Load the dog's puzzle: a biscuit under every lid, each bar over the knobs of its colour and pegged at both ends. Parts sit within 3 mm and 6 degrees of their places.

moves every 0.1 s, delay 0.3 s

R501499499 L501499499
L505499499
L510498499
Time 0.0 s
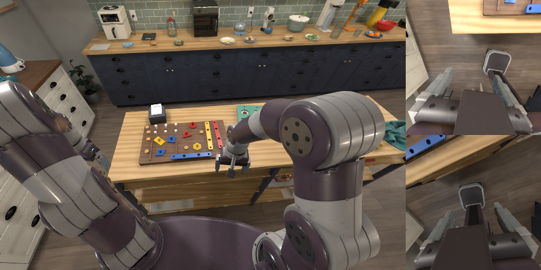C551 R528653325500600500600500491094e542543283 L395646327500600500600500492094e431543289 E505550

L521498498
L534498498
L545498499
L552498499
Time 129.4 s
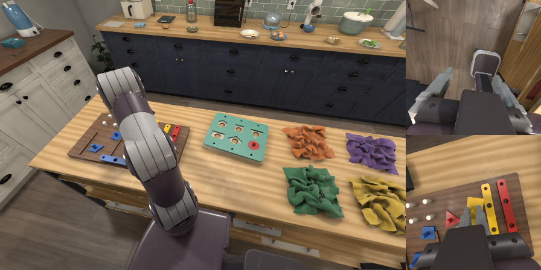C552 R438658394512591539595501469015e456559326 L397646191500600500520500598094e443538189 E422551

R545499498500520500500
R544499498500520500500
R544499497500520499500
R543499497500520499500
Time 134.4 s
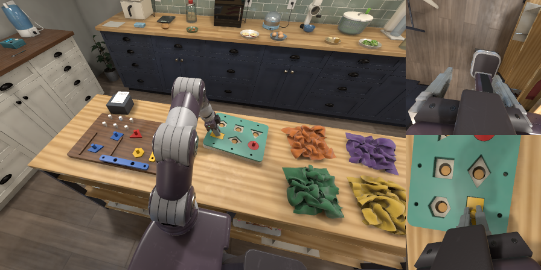C552 R521678390540591497493500400015e491576344 L397646191500600500520500598094e443538189 E422551

hold
hold
hold
hold
hold
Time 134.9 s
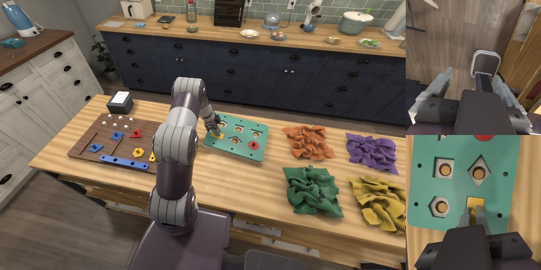C552 R521678390540591497493500400015e491576344 L397646190500600500520500598094e443538189 E422551

hold
hold
R500499499500500500521
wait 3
R500498499
R500493499
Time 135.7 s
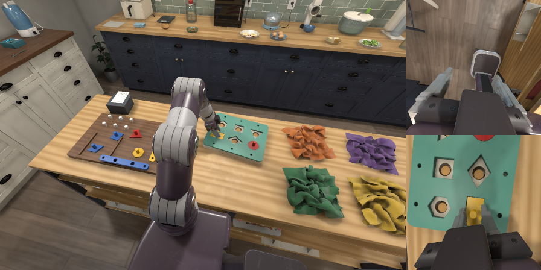C552 R521678390540591497493500400036e491576344 L397646190500600500520500598094e443538189 E422551

R498487499501499500500
R491479499501495500500
R484474500500490501500
R476476501499486501500
R471483501499483501500
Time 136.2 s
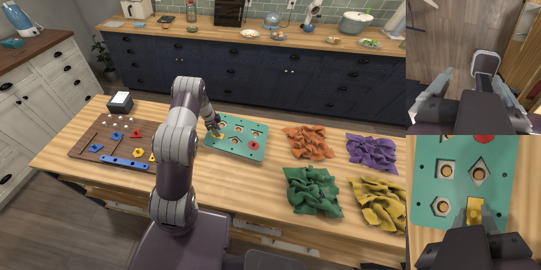C552 R521674390540591498494500400036e490572341 L397646190500600500520500598094e443538189 E422551

R469489501500481502500
R469492501500481502500
R469493501499481502500
R468495501499481502500
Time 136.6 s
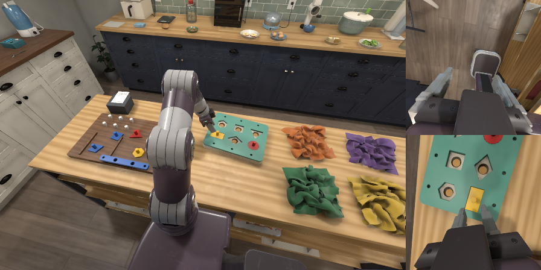C552 R510666391539592506516500401036e484565336 L397646191500600500520500598094e443538189 E422551

R468496501499481502500
R468497501499481502500
R468497501499481502500
R469498500499482502500
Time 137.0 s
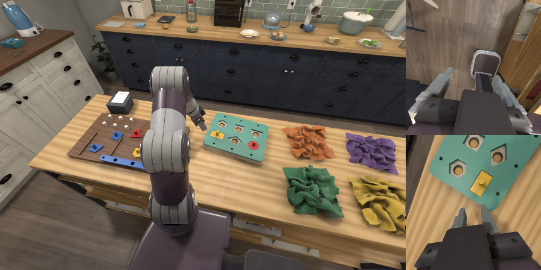C552 R497664391533593516542500409036e479561333 L397646191500600500520500598094e443538189 E422551

R469498500499481502500
R468499500499481502500
R468499500499481502500
R468499500499481502500
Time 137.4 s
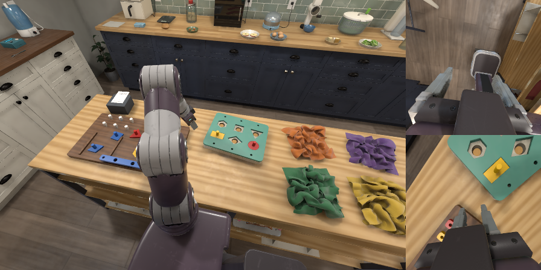C552 R484663392526594522565500424036e475559331 L397646191500600500520500598094e443538189 E422551

R468499500498481501500
R468500499498481501500
R468500499499481501500
R468499499499481502500
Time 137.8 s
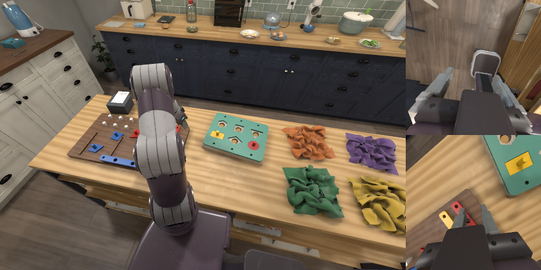C552 R471663392517595527584500445036e470559330 L397646191500600500520500598094e443538189 E422551

R468499499498481501500
R469499499498481501500
R468499499498481501500
R468499499499481501500
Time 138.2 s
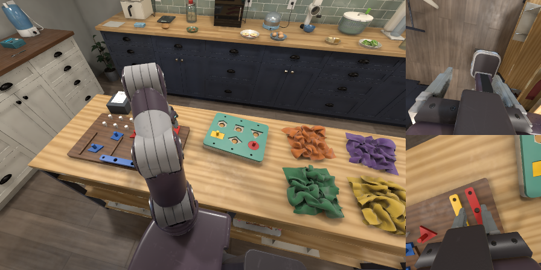C552 R457663393509595529595500470036e466559330 L397646191500600500520500598094e443538189 E422551

R469500499499481501500
R469500499498481500500
R469500499498481500500
R469500499499481500500
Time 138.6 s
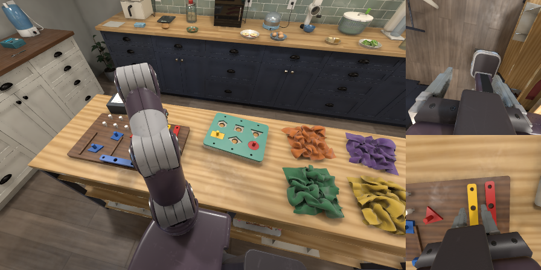C552 R444663392501596528600500497036e461560331 L397646191500600500520500598094e443538189 E422551

R469501498499481500500
R469500498498481500500
R469501498498481500500
R469502498499481500500
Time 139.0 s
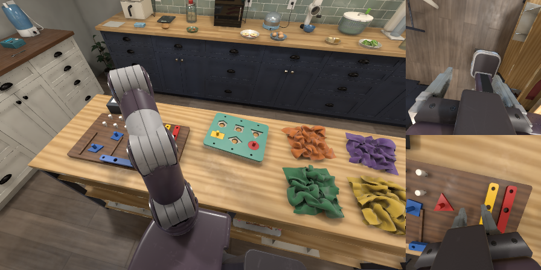C552 R431664392494597525597500525036e456562332 L397646191500600500520500598094e443538189 E422551

R470503499499481500500
R472505498499482500500
R475506498499484500500
R480507498499487500500
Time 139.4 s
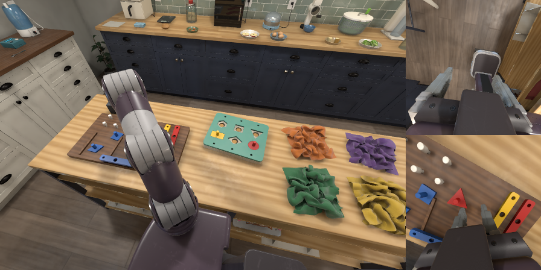C552 R417665392489597520586500550036e451567334 L397646191500600500520500598094e443538189 E422551

R487508499499492500500
R493507499500496500500
hold
R500500498
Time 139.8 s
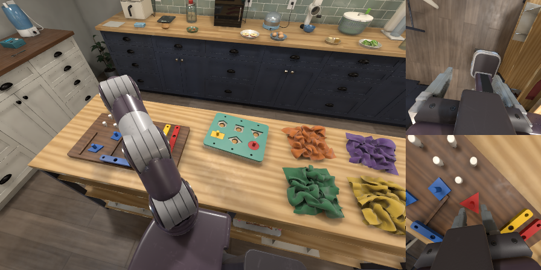C552 R407668392486598515574500568036e446572336 L397646191500600500520500598094e444538189 E422551

hold
hold
hold
R501499499500499500500
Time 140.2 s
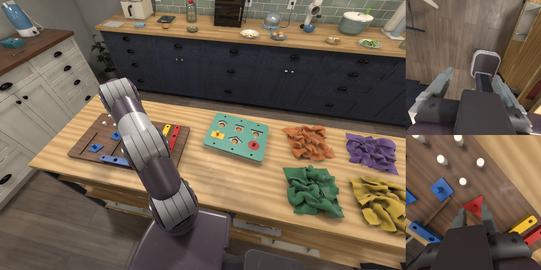C552 R406670391485598515572500569036e446573336 L397646191500600500520500598094e444538189 E422551

R502499499
R502498499
R502498499
hold
hold
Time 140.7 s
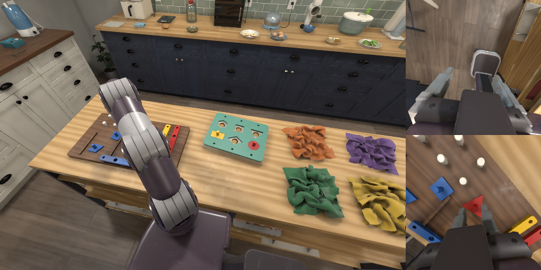C552 R406670391485598515572500570036e446573336 L397646191500600500520500598094e444538189 E422551

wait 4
R501503499
R501509500
R501516500
R501519500
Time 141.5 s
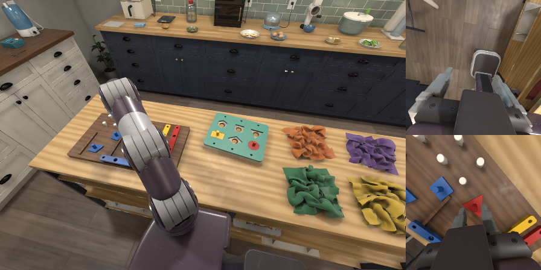C552 R406670392485598515572500570036e446573337 L397646191500600500520500598094e443538189 E422551

R502515499
R501509499
R501503499
hold
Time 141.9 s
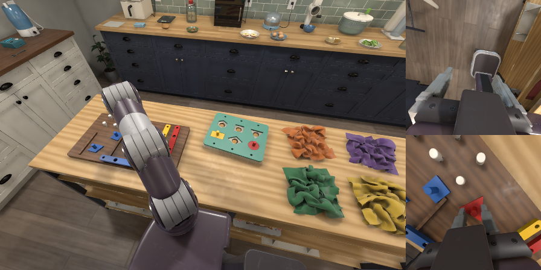C552 R407678392485598514572500570036e445578338 L397646190500600500520500598094e444538189 E422551

hold
R501499499500500500472
hold
hold
hold
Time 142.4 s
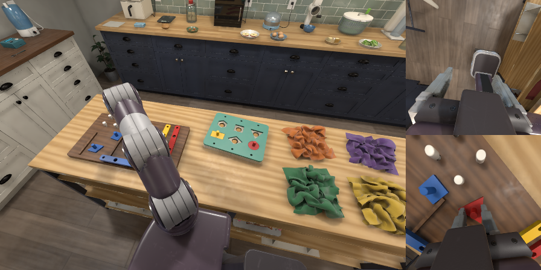C552 R407679392485598515572500570036e445579339 L397646191500600500520500598094e443538189 E422551

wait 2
R501492499
R502485499501501500500
R507474499501502500500
R515466499500504500500
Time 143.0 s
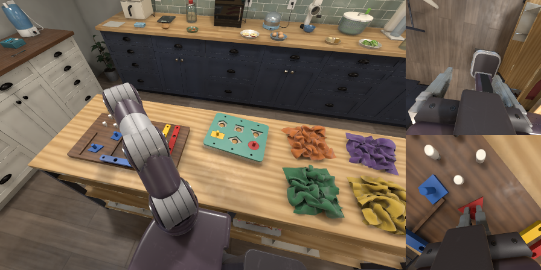C552 R407679392485598514572500570015e445578339 L397646191500600500520500598094e444538189 E422551

R530465499499507500500
R543470500500510500500
R551478500500512500500
R554484500500513500500
